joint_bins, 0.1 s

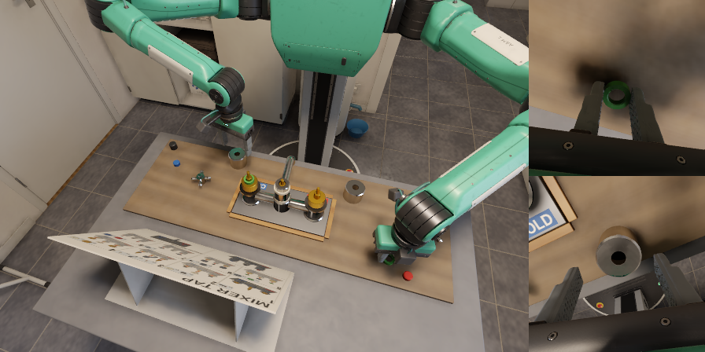R joints 106 44 -115 124 -89 72 92, 465 -175 88, 0 0 -100, -25 -97 0, 75. L joints 88 43 -101 85 -90 78 -128, 661 287 31, 0 0 -100, -18 98 0, 27. Torso joints 656. Base. Camera 993 107 730, -56 -21 -80, -30 95 -4

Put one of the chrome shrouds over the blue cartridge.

128 128 128 128 128 128 128 173 131 127 129 133 129 132 134 0 128 128 128 128
